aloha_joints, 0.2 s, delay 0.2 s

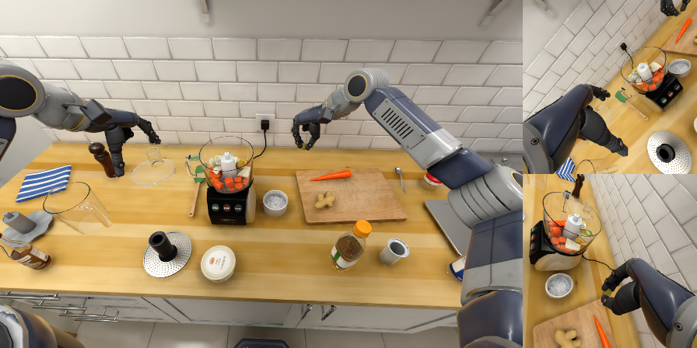R joints 29 84 -69 65 86 -71 -18, 626 -105 256, 0 -1 -100, 64 77 0, 9, tips 15 31 124, 23 52 125, 6 59 125, -10 43 55, -22 42 51. L joints 69 83 -54 104 80 -91 14, 474 300 335, 0 0 -100, -97 26 0, 96, tips 15 12 123, 23 -106 124, 6 -106 125, -10 -40 66, -21 -39 60. Torso joints 693. Base. Head 2 46. Camera 115 4 655, 69 2 -72, 4 -100 0
[1.196, 1.447, -0.940, 1.811, 1.398, -1.585, 0.251, 1.00, 0.015, 0.012, 0.123, 0.023, -0.106, 0.124, 0.006, -0.106, 0.125, -0.010, -0.040, 0.066, -0.021, -0.039, 0.060, 0.513, 1.468, -1.200, 1.141, 1.500, -1.241, -0.313, 0.09, 0.015, 0.031, 0.124, 0.023, 0.052, 0.125, 0.006, 0.059, 0.125, -0.010, 0.043, 0.055, -0.022, 0.042, 0.051, 0.693, 0.000, 0.000, 0.000, 0.035, 0.804]

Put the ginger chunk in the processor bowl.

[1.197, 1.446, -0.940, 1.812, 1.398, -1.585, 0.251, 1.00, 0.015, 0.012, 0.123, 0.023, -0.106, 0.124, 0.006, -0.106, 0.125, -0.010, -0.040, 0.066, -0.021, -0.039, 0.060, 0.266, 1.530, -1.131, 1.003, 1.641, -1.369, -0.574, 0.00, 0.014, 0.040, 0.122, 0.023, 0.050, 0.125, 0.006, 0.051, 0.122, -0.010, 0.044, 0.055, -0.022, 0.042, 0.051, 0.693, 0.000, 0.000, 0.000, 0.037, 0.804]
